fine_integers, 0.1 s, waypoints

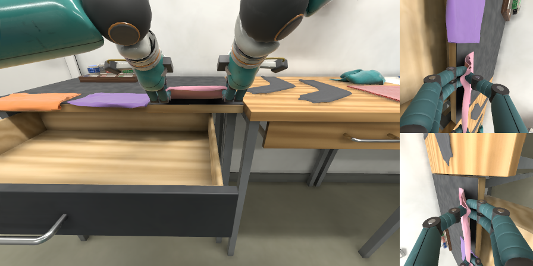R 607 -77 850, 81 2 -59, -59 -2 -81, 0, tips 0 -7 144, 12 8 145, -12 8 146. L 609 96 847, 81 1 -59, 59 0 81, 0, tips 0 5 143, 12 -6 145, -12 -6 145. Base. Head 0 29. Camera 188 0 946, 88 0 -48, 0 -100 0
60725,-7723,84960,-16723,16278,-8305,0,0,-665,14366,1152,761,14523,-1152,838,14602,60912,9557,84662,16524,16577,8519,0,0,493,14299,1151,-648,14463,-1151,-635,14506,0,0,0,0,4984

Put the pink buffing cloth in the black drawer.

58889,-7793,87760,-16945,16492,-8123,0,0,161,14072,1152,161,14323,-1152,43,14303,59137,9549,87570,16708,16811,8304,0,0,-1720,12900,1151,1016,13636,-1152,1179,13562,29,1,0,-16,4985
